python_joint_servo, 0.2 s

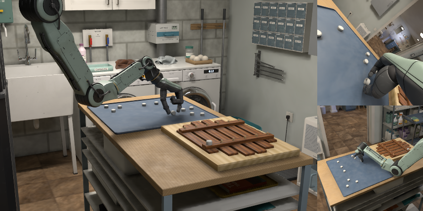R joints -33 25 85 -28 -78 20, 669 266 30, 7 -24 -97, 99 10 5, 17, tips 20 31 149, 20 82 150, 8 52 89, -13 48 79. Torso joints 695. Base. Camera 27 -1492 568, 30 92 -27, 95 -31 0
arm.servo_j([-0.571, 0.428, 1.476, -0.496, -1.361, 0.357])
arm.gripper.move(0.017)
arm.move_thumb(0.020, 0.031, 0.149)
arm.move_index(0.020, 0.082, 0.150)
arm.move_middle(0.008, 0.052, 0.089)
arm.move_ring(-0.013, 0.048, 0.079)
torso.move(0.695)
base.move(0.000, 0.000, 0.000)

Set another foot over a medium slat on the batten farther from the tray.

arm.servo_j([-0.504, 0.394, 1.539, -0.335, -1.327, 0.364])
arm.gripper.move(0.018)
arm.move_middle(0.007, 0.053, 0.089)
arm.move_ring(-0.013, 0.048, 0.080)
